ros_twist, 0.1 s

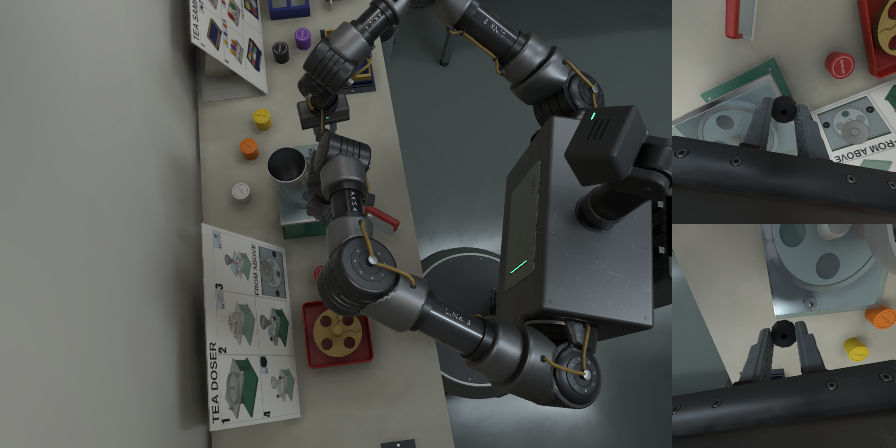R 562 -233 1003, -1 0 -100, 92 39 -1, 26. L 512 -36 1003, -1 0 -100, 36 93 0, 26. Camera 410 365 2114, 7 -32 -95, -98 -18 -2

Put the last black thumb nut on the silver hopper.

right_twist: {linear: {x: 0.050, y: 0.041, z: -0.089}, angular: {x: 0.00, y: 0.04, z: 0.12}}
right_gripper: {position: 0.014}
left_twist: {linear: {x: 0.060, y: -0.027, z: -0.098}, angular: {x: -0.02, y: 0.04, z: 0.53}}
left_gripper: {position: 0.014}
